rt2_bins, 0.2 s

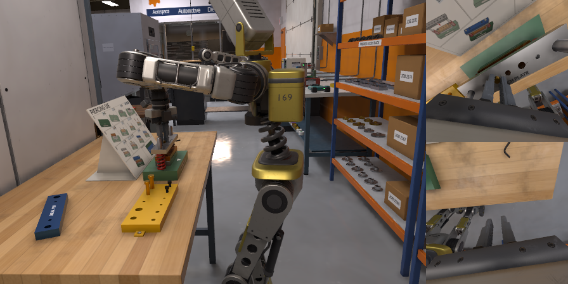R 336 -385 1083, 0 0 -100, 34 -94 0, 18. L 385 46 987, 0 0 -100, -54 -84 0, 12. Base. Camera -141 1141 1283, 28 -93 -25, -96 -28 -4

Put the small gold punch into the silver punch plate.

0 128 128 128 128 128 128 212 128 128 128 128 128 128 198 128 128 128
